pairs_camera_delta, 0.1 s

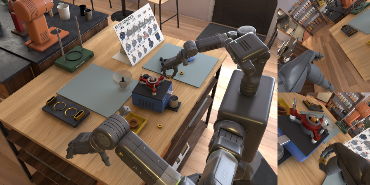R 188 -100 1636, 3 74 68, -98 -10 16, 16, tips 16 33 123, 24 63 125, 6 64 125, -10 43 55, -22 42 50. L -151 204 865, 2 73 68, 90 29 -34, 96, tips 15 12 123, 21 -106 124, 4 -106 125, -13 -107 122, -28 -104 102. Base. Camera 1142, -2 -73 -68

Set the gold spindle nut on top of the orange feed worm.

R: position x=-27 y=-19 z=-26 rotation rx=-0.5 ry=-16.1 rz=-14.2 grip=-15 thumb thumb_x=+1 thumb_y=+13 thumb_z=-4 index index_x=-1 index_y=-6 index_z=-2 middle middle_x=+0 middle_y=-7 middle_z=-3 ring ring_x=+0 ring_y=+0 ring_z=+0 little little_x=+0 little_y=+0 little_z=+0 | L: position x=+0 y=+0 z=+0 rotation rx=+0.0 ry=+0.0 rz=+0.0
